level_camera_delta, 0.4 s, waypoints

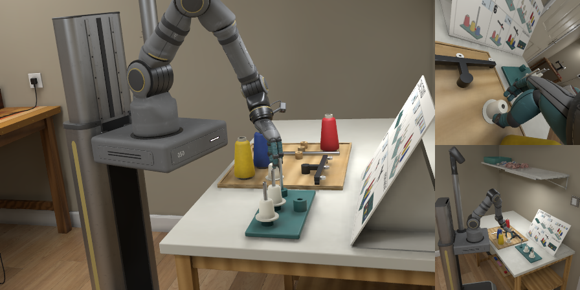R 116 431 1362, 0 100 0, 20 0 -98, 40, tips 13 13 105, 17 66 105, 3 65 105. Base. Camera 1246, -2 26 96, 100 9 0

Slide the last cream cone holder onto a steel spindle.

R500516500500500500487t500506500i500491500m500492500
